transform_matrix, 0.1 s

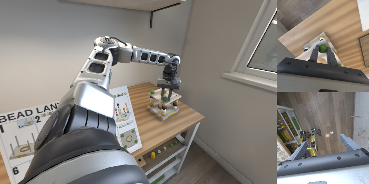R 305 -352 446, 0 0 -100, 0 -100 0, 110. L 445 428 154, 0 0 -100, -74 67 0, 26. Base. Head 62 30. Camera 83 80 466, 41 77 -50, 88 -47 0
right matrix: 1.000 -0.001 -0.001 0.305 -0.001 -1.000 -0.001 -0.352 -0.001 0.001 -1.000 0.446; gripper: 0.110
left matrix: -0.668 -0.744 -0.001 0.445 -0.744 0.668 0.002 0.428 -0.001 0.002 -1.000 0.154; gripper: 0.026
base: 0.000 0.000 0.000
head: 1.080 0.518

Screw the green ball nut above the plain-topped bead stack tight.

right matrix: 1.000 -0.001 0.000 0.305 -0.001 -1.000 -0.001 -0.352 0.000 0.001 -1.000 0.446
left matrix: -0.793 -0.610 -0.001 0.445 -0.610 0.793 0.002 0.429 -0.001 0.002 -1.000 0.154; gripper: 0.012
head: 1.078 0.519
